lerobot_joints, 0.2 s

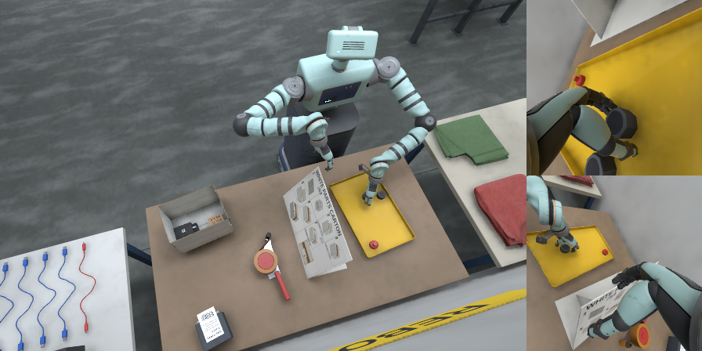R joints 86 82 -47 125 127 -103 77, 418 -203 352, -16 -7 -98, 91 37 -17, 71, tips 13 -2 104, 18 81 105, 3 81 105. L joints 72 38 -82 93 59 -67 72, 526 55 22, -2 15 -99, -87 49 9, 60, tips 12 -4 105, 18 -76 105, 3 -76 105. Torso joints 236. Base. Camera 946 -579 1480, -42 10 -90, 27 96 -2
{"right_j1.pos": 86.4, "right_j2.pos": 81.6, "right_j3.pos": -46.6, "right_j4.pos": 125.0, "right_j5.pos": 126.5, "right_j6.pos": -102.7, "right_j7.pos": 76.6, "right_grip.pos": 88, "right_thumb_x.pos": 13.0, "right_thumb_y.pos": -2.5, "right_thumb_z.pos": 104.3, "right_index_x.pos": 17.8, "right_index_y.pos": 80.7, "right_index_z.pos": 105.5, "right_middle_x.pos": 3.1, "right_middle_y.pos": 81.0, "right_middle_z.pos": 105.4, "left_j1.pos": 72.2, "left_j2.pos": 38.1, "left_j3.pos": -81.9, "left_j4.pos": 93.2, "left_j5.pos": 59.0, "left_j6.pos": -66.7, "left_j7.pos": 71.7, "left_grip.pos": 74, "left_thumb_x.pos": 12.4, "left_thumb_y.pos": -3.5, "left_thumb_z.pos": 104.5, "left_index_x.pos": 17.6, "left_index_y.pos": -75.6, "left_index_z.pos": 105.3, "left_middle_x.pos": 2.9, "left_middle_y.pos": -75.7, "left_middle_z.pos": 104.7, "t1.pos": 236.3, "forward.pos": 0.0, "left.pos": 0.0, "turn_left.pos": 0.0}

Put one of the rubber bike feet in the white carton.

{"right_j1.pos": 86.5, "right_j2.pos": 81.7, "right_j3.pos": -46.6, "right_j4.pos": 124.9, "right_j5.pos": 126.6, "right_j6.pos": -102.8, "right_j7.pos": 76.6, "right_grip.pos": 88, "right_thumb_x.pos": 13.2, "right_thumb_y.pos": -3.2, "right_thumb_z.pos": 104.3, "right_index_x.pos": 17.7, "right_index_y.pos": 81.3, "right_index_z.pos": 105.6, "right_middle_x.pos": 3.2, "right_middle_y.pos": 81.7, "right_middle_z.pos": 105.4, "left_j1.pos": 73.1, "left_j2.pos": 38.3, "left_j3.pos": -82.8, "left_j4.pos": 93.4, "left_j5.pos": 59.1, "left_j6.pos": -66.2, "left_j7.pos": 72.3, "left_grip.pos": 75, "left_thumb_x.pos": 12.5, "left_thumb_y.pos": -2.6, "left_thumb_z.pos": 104.5, "left_index_x.pos": 17.6, "left_index_y.pos": -75.2, "left_index_z.pos": 105.3, "left_middle_x.pos": 3.0, "left_middle_y.pos": -75.9, "left_middle_z.pos": 104.7, "t1.pos": 235.7, "forward.pos": 0.0, "left.pos": 0.0, "turn_left.pos": 0.0}
